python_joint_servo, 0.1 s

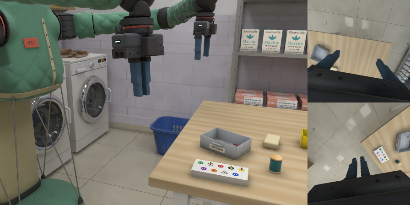R joints 110 53 -108 93 -84 84 -121, 854 -379 1015, 10 -4 -99, 34 94 -1, 11. L joints 96 34 -85 90 95 -98 56, 853 124 1045, 0 0 -100, 0 100 0, 110. Torso joints 584. Camera 1122 -904 1157, -40 87 -28, 91 42 1
right.servo_j([1.924, 0.918, -1.889, 1.631, -1.463, 1.470, -2.115])
right.gripper.move(0.011)
left.servo_j([1.680, 0.596, -1.489, 1.567, 1.653, -1.710, 0.981])
left.gripper.move(0.110)
torso.move(0.584)

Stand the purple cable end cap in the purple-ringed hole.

right.servo_j([1.873, 0.824, -1.891, 1.527, -1.510, 1.418, -2.013])
